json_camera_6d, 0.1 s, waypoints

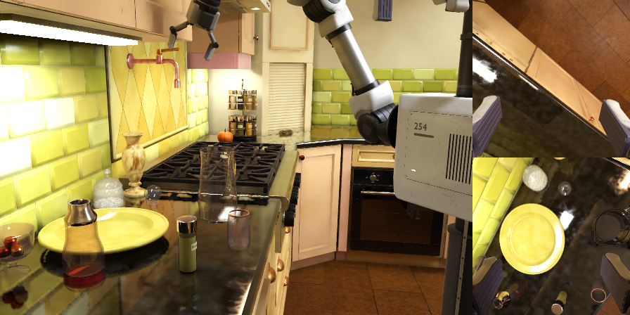R -130 -282 1173, -39 82 42, 88 19 44, 96. L 222 -173 532, 0 98 20, 48 17 -86, 96. Camera 451, 0 -98 -20
{"right": {"position": [-0.130, -0.282, 1.173], "rotation": [-0.278, -0.541, 0.794, 0.880, 0.188, 0.437], "gripper": 0.096}, "left": {"position": [0.222, -0.173, 0.532], "rotation": [0.876, -0.098, 0.473, 0.483, 0.173, -0.859], "gripper": 0.096}}

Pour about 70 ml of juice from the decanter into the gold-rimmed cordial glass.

{"right": {"position": [-0.154, -0.255, 1.150], "rotation": [-0.585, -0.646, 0.490, 0.646, -0.007, 0.763], "gripper": 0.096}, "left": {"position": [0.221, -0.173, 0.532], "rotation": [0.876, -0.097, 0.473, 0.483, 0.174, -0.858], "gripper": 0.096}}
